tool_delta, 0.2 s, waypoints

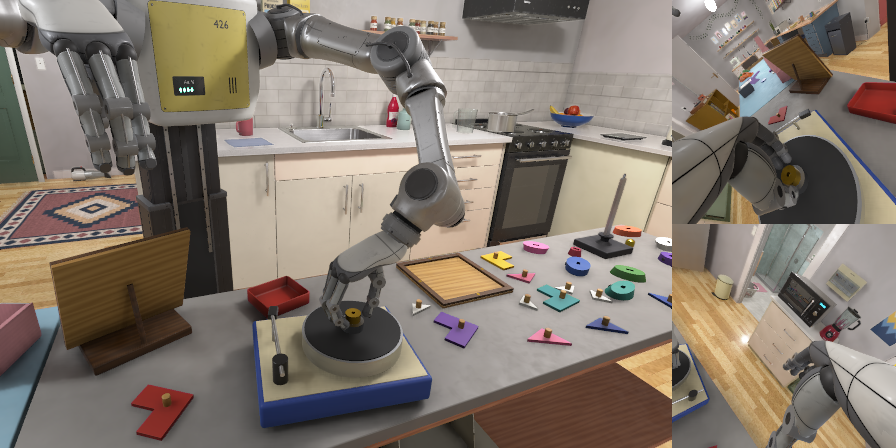R -215 80 397, 0 100 0, 66 0 -75, 104, tips 9 -10 133, 25 112 135, 7 113 135, -11 113 131. L 41 381 562, 0 100 0, 95 0 32, 32, tips 15 -26 134, 24 -75 135, 7 -75 135, -11 -75 131. Camera 504, 1 37 93, 100 -3 0

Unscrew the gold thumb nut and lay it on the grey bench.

R500500500 L501500500500500499492t501496500i500504500m500505500r500505500
